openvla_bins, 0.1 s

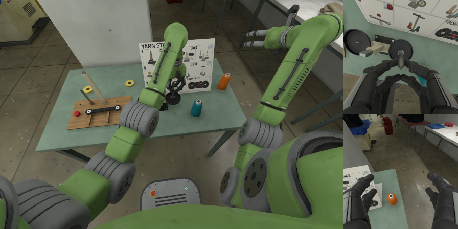R 394 -319 567, 7 -43 90, 100 8 -4, 116, tips 18 -66 147, 18 66 147, -18 66 146, -18 -66 147. L 14 -134 670, -1 53 85, 95 -27 17, 8, tips 18 12 146, 18 -12 146, -18 -6 144, -18 6 144. Base. Camera 659, 0 -53 -85

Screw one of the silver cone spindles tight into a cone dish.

128 128 128 128 128 128 236 128 128 128 128 128 128 128 128 128 128 128 128 128 128 128 128 123 121 19 128 128 128 128 128 128 128 127 128 128 128 128 128 128 128
